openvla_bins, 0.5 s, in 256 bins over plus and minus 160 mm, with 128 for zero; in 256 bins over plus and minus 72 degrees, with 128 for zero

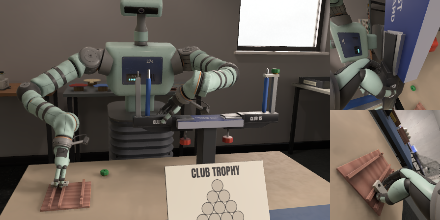R -350 241 1054, -19 96 18, 19 22 -96, 18, tips 13 25 104, 18 55 106, 3 56 105. L -14 33 1120, -67 74 4, 19 22 -96, 34, tips 13 -13 105, 19 -59 105, 4 -60 105. Base. Camera 498, 2 -98 -22

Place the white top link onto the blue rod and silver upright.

128 116 125 128 128 128 11 128 128 128 128 126 127 129 126 127 128 128 128 128 128 128 61 128 128 128 128 128 128 128 128 128 128 128 128
